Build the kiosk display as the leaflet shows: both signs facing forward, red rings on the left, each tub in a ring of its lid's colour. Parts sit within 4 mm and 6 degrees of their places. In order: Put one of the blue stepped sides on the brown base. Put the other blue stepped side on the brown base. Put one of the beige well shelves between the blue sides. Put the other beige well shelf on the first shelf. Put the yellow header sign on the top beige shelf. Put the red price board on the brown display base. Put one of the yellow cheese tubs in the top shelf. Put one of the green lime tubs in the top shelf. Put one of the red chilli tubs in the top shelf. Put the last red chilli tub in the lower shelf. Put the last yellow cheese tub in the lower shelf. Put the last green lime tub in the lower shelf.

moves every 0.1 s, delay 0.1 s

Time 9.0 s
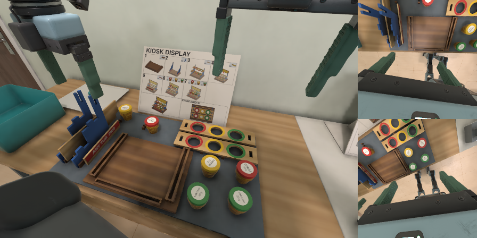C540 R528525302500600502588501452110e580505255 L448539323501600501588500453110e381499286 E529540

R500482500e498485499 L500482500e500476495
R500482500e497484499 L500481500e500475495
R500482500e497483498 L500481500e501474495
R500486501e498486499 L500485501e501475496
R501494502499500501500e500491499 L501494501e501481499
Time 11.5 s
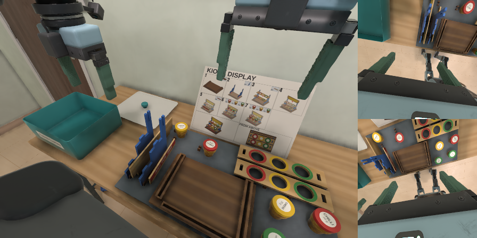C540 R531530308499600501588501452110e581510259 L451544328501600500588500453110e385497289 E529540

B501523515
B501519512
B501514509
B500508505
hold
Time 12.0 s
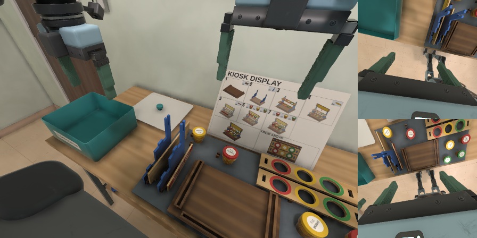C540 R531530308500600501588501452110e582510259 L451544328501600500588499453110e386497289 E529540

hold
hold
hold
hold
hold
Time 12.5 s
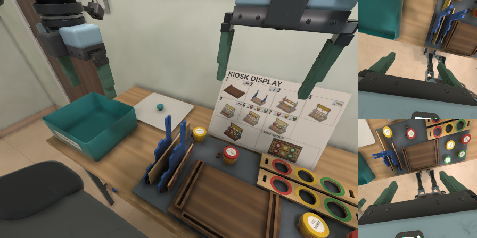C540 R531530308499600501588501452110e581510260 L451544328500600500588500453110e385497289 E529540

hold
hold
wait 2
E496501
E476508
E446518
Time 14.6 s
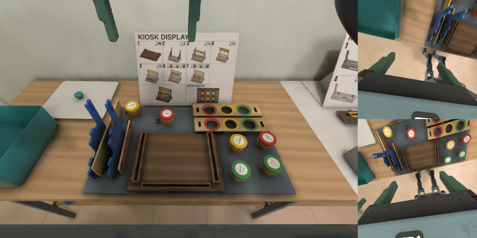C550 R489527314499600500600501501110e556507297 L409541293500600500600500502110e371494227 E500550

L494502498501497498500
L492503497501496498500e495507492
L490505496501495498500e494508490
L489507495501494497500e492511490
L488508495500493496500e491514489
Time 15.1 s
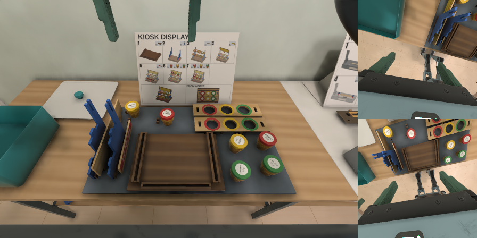C550 R489526314499600500600501501110e556507297 L405542292504600502599496510110e367499222 E500550

L488510495500493496500e491516490
L489512495500493495500e489520490
L491514495501493495500e489522490
L492516495500493494500e489525491
L495518496500493493500
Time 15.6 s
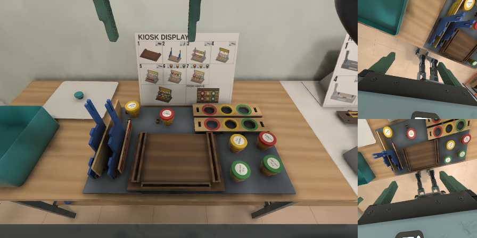C550 R489527314499600500600501501110e556507297 L399549289513599504596486523110e361510217 E500550

L498519498499494493500
L502521499499495493500e491529500
L506521500499496493500e491532503
L510522502499497493500e492534506
L514521504498498494500e494532512
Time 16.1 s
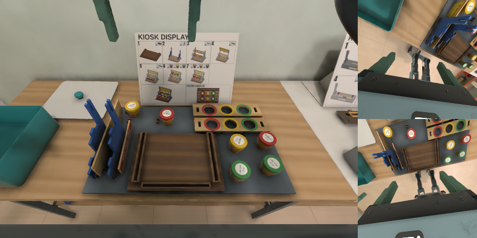C550 R489527314499600500600501501110e556507297 L400560288526596505591474532110e357527217 E500550

L519520505498500494500e496529516
L523519506498501495500e497528520
L526517506498502496500
Re500500499 L528515507498504497500e501523526
L530513507499505498500e503518528
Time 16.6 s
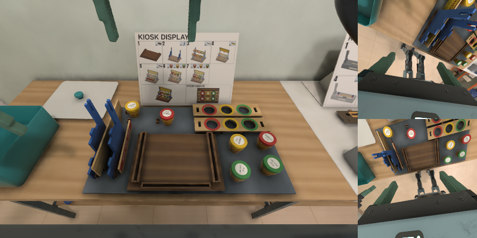C550 R489526314499600500600501501110e556507297 L412570291535594501588466532110e355542228 E500550

L534512507499506499500e505514532
L534510505499506501500e507511533
L531507505500506502500e508505531
L529506503500506503500e509502531
L527505502501506504500e511497530
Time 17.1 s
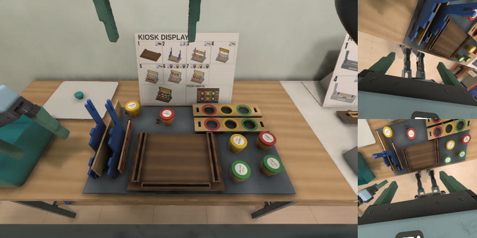C550 R489527314499600500600501501110e556507297 L429576295534594496592468523110e359547246 E500550

L525504502501507506500e512494531
L523503501501506506500e512490528
L520504500502505507500e513489526
L517501500503505507500e513486523
L514502499502505508500e512485521
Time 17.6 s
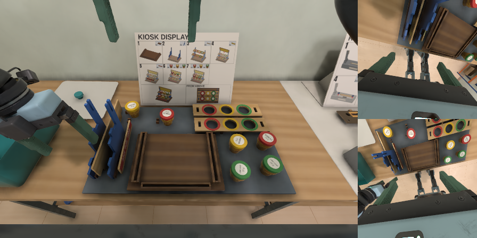C550 R489527314499600500600501501110e556507297 L441578296522597495597479512110e366541261 E500550

L511502500502504508500e511484518
L509501500502504507500e511483515
L507501500503503506500e510486512
L505501500503502506500e509486510
L503501500502502506500e508488509
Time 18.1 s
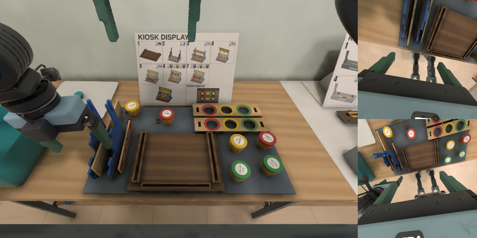C550 R489527314499600500600501501110e556507297 L446579296508600498600492504110e371533269 E500550

L502500500502502505500
L502500500501501504500e504492505
L501500500501500503500
hold
hold
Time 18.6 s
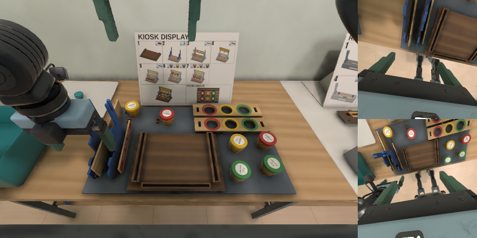C550 R489526314499600500600501501110e556507297 L447579295500600500600500502110e374529272 E500550

hold
R509509503500500500460e513497500 L500505509500500500460
R519518507500500500460e528497500 L500510519500500500460
R530527512500500500460e539498499 L501516529500501500460
R536532514500500500460e543496496 L501520535500501500460
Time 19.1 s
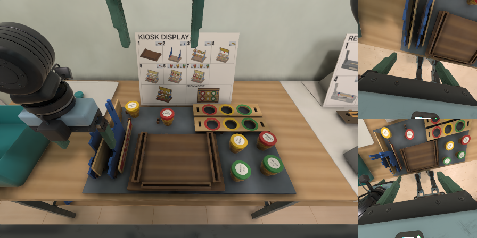C550 R494532316499600501600501502084e567506297 L447582301500600501600500502087e376531274 E500550

R539536515500500500469e544502496 L500523536500500500460
R539535515e541511498 L500522533501500500460
R539536515e536520501 L500519524501500500473
R539536515e535521499 L500514515
R539536515 L500508507
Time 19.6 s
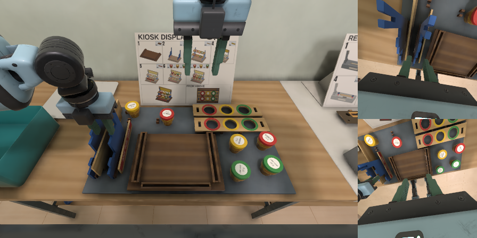C550 R515551325499600501600501502046e588512296 L447592317500600500600500502024e380536279 E500550

R539536514
R539536514
R539536515
R538536515
R539536515499501499500
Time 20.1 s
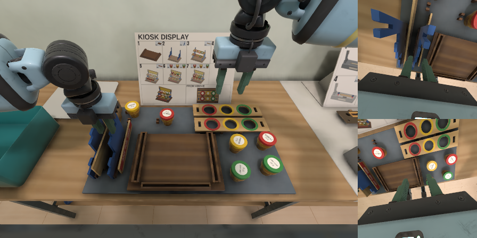C550 R536571333499600501600501502046e605525293 L447594318500600501600500502024e380536279 E500550

R539536515
R539536515
R539536514
R539536514
R538535515
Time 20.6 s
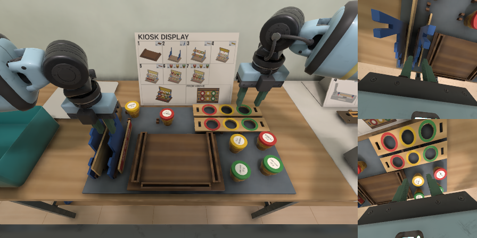C550 R557591342500600500600500501046e615536288 L447594318500600501600500502024e380536279 E500550

R535533514
R528526510
R519517507
R509508504
R503503501
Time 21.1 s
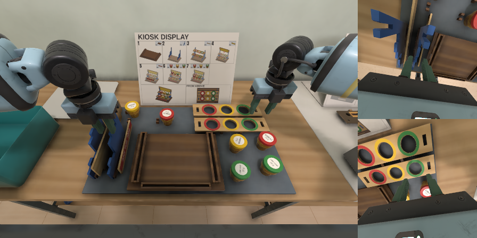C550 R572605348500600500600500501046e618542286 L447594318500600501600500502024e380536279 E500550

hold
hold
L500505500
L499511501
L499517501
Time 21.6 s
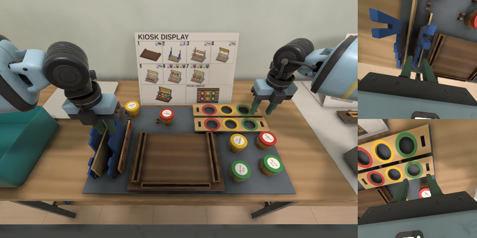C550 R573605348500600500600500501046e618542286 L447596318500600501600500502024e380537280 E500550

L500519500
L500517500
L500514499
L500509500
L500504500
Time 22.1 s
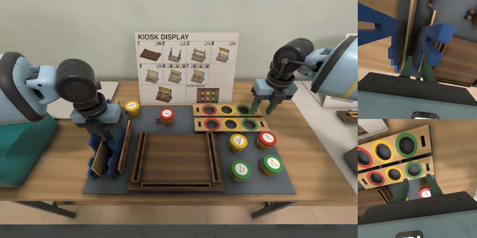C550 R573605348500600500600500501046e619542286 L447604318500600501600500502024e380541280 E500550

hold
L500500500500500500476
hold
hold
hold
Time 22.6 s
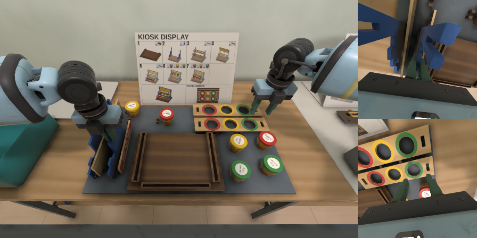C550 R573605348500600500600500501046e619542286 L447604318500600501600500502007e380541280 E500550

L500499500
L500492500e502493501
L500482500
L500473500
L501467500
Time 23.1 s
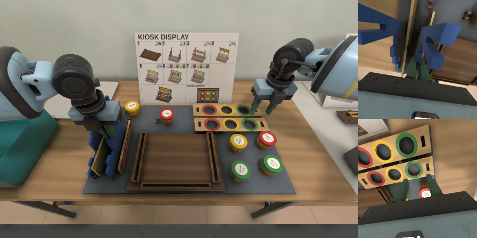C550 R573605348500600500600500501046e618542286 L447598318500600501600500502007e380538279 E500550

L503462500
L507461500
L519468500e514482510
L532479499e525484518
L543491499e532490523
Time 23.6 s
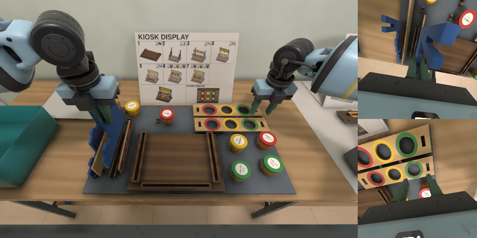C550 R573605348500600500600500501046e619542286 L455580318500600501600500502007e386529284 E500550

L551499499e539496526
L553506498e542498525
L553509498e544501523
L553511498e547503521
L554510498e549503518
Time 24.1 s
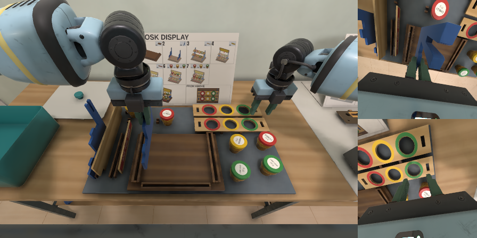C550 R573605348500600500600500501046e619542286 L483583318500600500600500502007e409529297 E500550

L553509498e549501514
L553509498
L553510498
L552511498
L548512499
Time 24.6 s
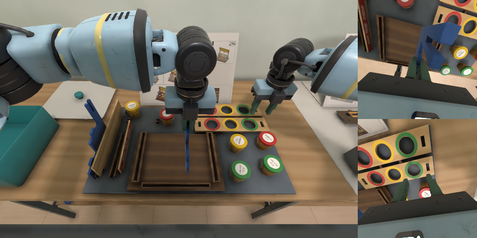C550 R573605348500600500600500501046e618542286 L512589317500600500600500502007e437531303 E500550

L541513499e541506499
L527514499
L513513500
L503508500
hold
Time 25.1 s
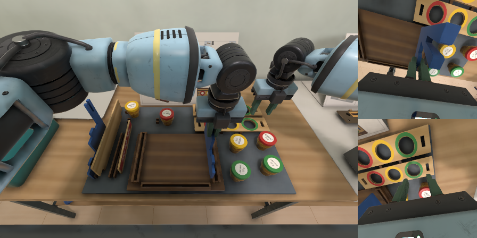C550 R573605348500600500600500501046e619542285 L525595317500600501600500502007e449535302 E500550

hold
hold
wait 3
L507502499501500500500
L512503497502500501500
L512503496502500501500
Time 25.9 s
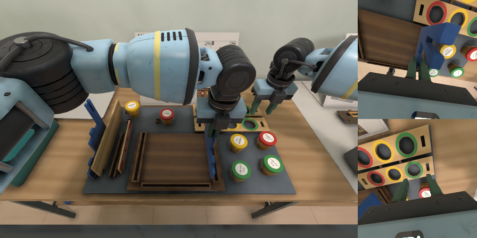C550 R573605348500600500600500501046e619542285 L527596316500600501600500502007e452535302 E500550

L509502498502500500500
L504502499
L501502500
L500503500
L500504500
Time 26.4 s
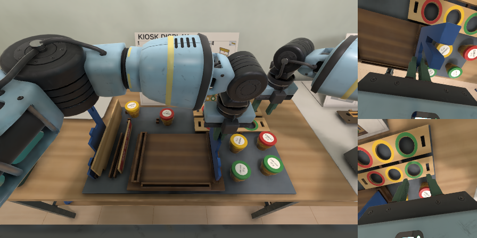C550 R573605348500600500600500501046e619542285 L530597315499600503600500502007e454536302 E500550

L500505500
L500506501499500500500
L500507501498500500500
L500507501498500500500
L500505501498500500500
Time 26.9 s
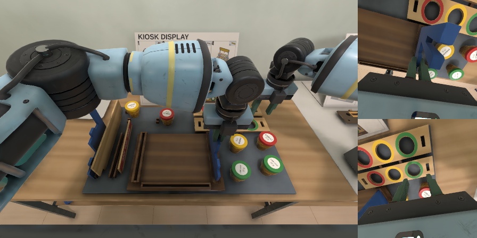C550 R573605348500600500600500501046e619542285 L530600316499600502600500502007e454538302 E500550

L500504501
hold
hold
hold
L500502500500500500515
hold
